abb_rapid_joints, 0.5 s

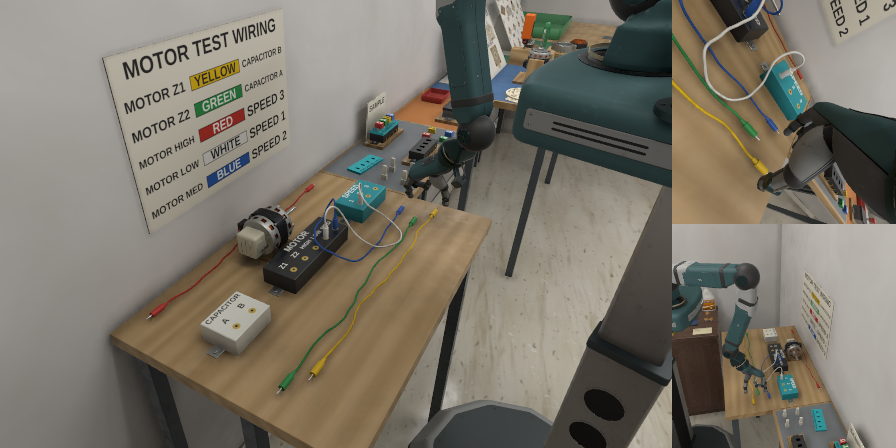R joints 12 76 125 -58 -31, 409 -76 899, 1 -32 -95, 97 22 -7, 50, tips 15 2 125, 15 92 125, 6 43 74. Torso joints 925. Camera -113 794 1492, 57 -60 -56, -72 -69 0
MoveAbsJ [11.6,76.2,124.8,-58.1,-30.8], vmax, fine, tool0;
g_MoveTo 50.0;
Set_thumb [15.4,2.5,124.5];
Set_index [14.7,91.6,125.3];
Set_middle [6.5,43.3,74.3];
Set_torso [925.2];

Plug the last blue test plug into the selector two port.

MoveAbsJ [9.5,82.4,118.0,-58.2,-33.8], vmax, fine, tool0;
g_MoveTo 49.5;
Set_thumb [15.4,2.4,124.5];
Set_index [14.5,91.8,125.3];
Set_middle [6.4,43.3,74.1];
